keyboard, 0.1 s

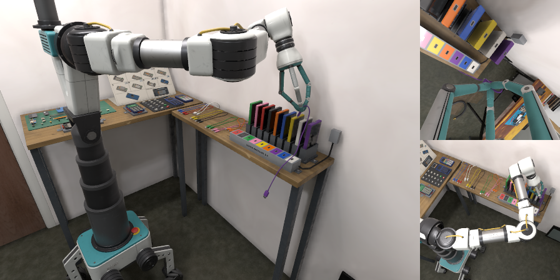R 314 286 774, 30 90 -32, 65 -44 -62, 0, tips 0 -4 196, 5 4 199, -5 4 199. Base. Camera 1358, 0 47 88, 100 0 0

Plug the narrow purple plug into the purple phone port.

> d14 f1 w10 k2 e2 l3 z23
